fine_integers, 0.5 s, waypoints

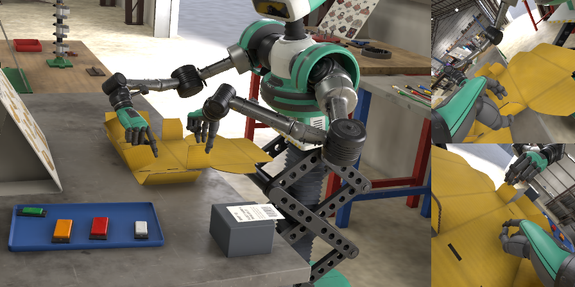R 549 -17 3, -4 10 -99, -37 92 11, 0, tips 33 78 95, 29 110 122, 5 40 64, -10 38 58, -22 37 55. L 401 142 83, 1 -17 -98, 1 98 -17, 42, tips 15 -14 124, 23 -72 126, 6 -71 125, -10 -40 66, -21 -39 60. Base. Camera 1019 1712 688, -36 -87 -34, -93 35 9
54888,-1667,327,5936,-30639,-1667,0,3282,7797,9460,2885,11007,12158,528,3978,6442,-970,3757,5848,-2227,3712,5472,40070,14160,8270,68,31186,-2720,4222,1518,-1426,12449,2349,-7185,12565,632,-7109,12545,-961,-3993,6614,-2128,-3888,5989,0,0,0

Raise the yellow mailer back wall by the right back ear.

54985,-1770,-1329,5747,-30879,-611,0,3293,7881,9437,2596,9564,12495,532,3957,6493,-976,3761,5840,-2216,3714,5463,40211,14033,6647,63,31195,-2741,1029,1520,-3443,12452,2359,-5826,12580,634,-5858,12559,-948,-3986,6589,-2096,-3921,5909,15,-32,-7
